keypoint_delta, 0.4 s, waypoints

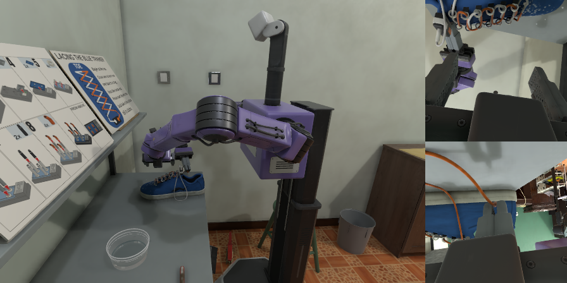R -120 511 1080, 31 60 -74, 91 5 42, 4. L -215 391 885, -11 64 76, -99 0 -14, 94. Base. Camera 567, 1 31 95, 100 -2 0

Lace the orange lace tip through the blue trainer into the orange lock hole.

R507408440481561562466566568 L500500500 B500500499
